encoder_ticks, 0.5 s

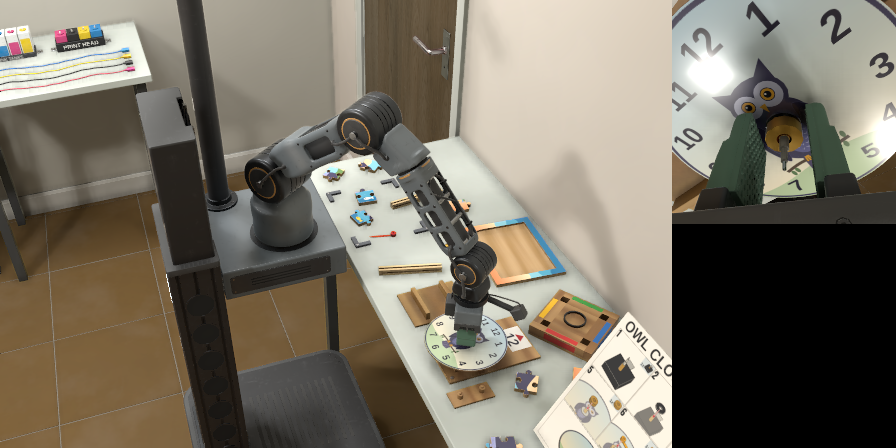R joints 53 44 97 0 39 157, 348 -390 65, 0 0 -100, -50 -87 1, 30. Torso joints 527. Base. Camera -225 -1431 1265, 22 76 -61, 95 -30 -3
2656,2550,3147,2043,2495,3829,30,527,0,0,2048

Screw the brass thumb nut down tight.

2656,2551,3144,2043,2498,3104,30,527,0,0,2048
